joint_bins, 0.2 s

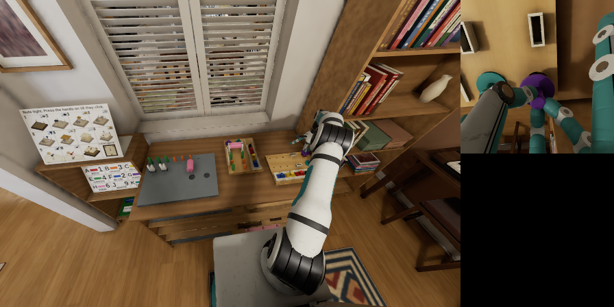R joints 36 60 56 -1 63 25, 634 -418 84, 0 -2 -100, 50 -86 2, 13, tips 0 -13 147, 98 -32 141, 8 12 147, -8 12 146, -89 -29 145. Torso joints 644. Base. Head -8 48. Camera 21 173 814, 66 -9 -74, -14 -99 0

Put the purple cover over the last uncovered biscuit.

128 129 128 129 127 127 0 128 128 128 128 128 128 128 128 128 128 128 128 128 128 128 128 128 128 128 128 128
